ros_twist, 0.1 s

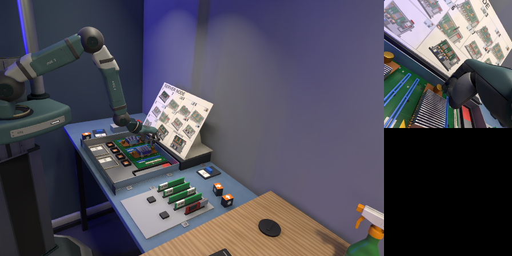R 340 499 909, 13 23 -96, 49 83 26, 0, tips 21 44 80, 17 47 124, 6 44 75. Base. Camera 1091 -450 1548, -45 80 -40, 85 52 9

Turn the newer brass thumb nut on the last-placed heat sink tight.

twist: {linear: {x: -0.069, y: 0.044, z: -0.007}, angular: {x: 0.01, y: -0.01, z: 0.17}}
gripper: {position: 0.000}
thumb: {thumb_x: 0.000, thumb_y: 0.000, thumb_z: 0.000}
index: {index_x: 0.006, index_y: 0.012, index_z: -0.002}
middle: {middle_x: 0.000, middle_y: 0.000, middle_z: 0.000}
cmd_vel: {linear: {x: 0.000, y: 0.000}, angular: {z: 0.00}}
